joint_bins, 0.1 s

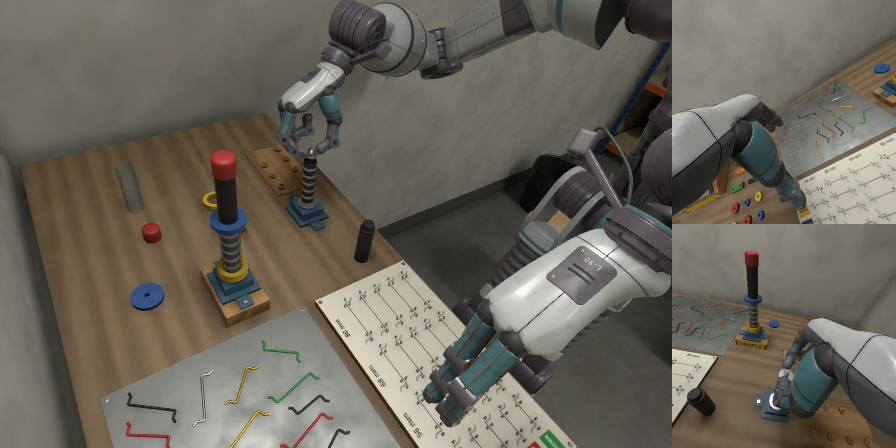R joints -4 47 19 134 52 -71 39, 491 -362 155, 8 36 -93, 98 -17 2, 8, tips 25 37 134, 27 75 137, 8 55 79. L joints 65 47 -49 132 41 -100 62, 584 143 256, 0 0 -100, -100 0 0, 119, tips 21 13 152, 30 -130 154, 6 -130 154. Torso joints 538. Base. Camera 875 216 644, -46 -56 -69, -83 55 11

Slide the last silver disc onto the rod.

127 128 128 128 127 129 128 0 128 128 128 128 128 128 128 128 128 128 128 128 128 128 128 128 255 128 128 128 128 128 128 128 128 128 128 128 128 128
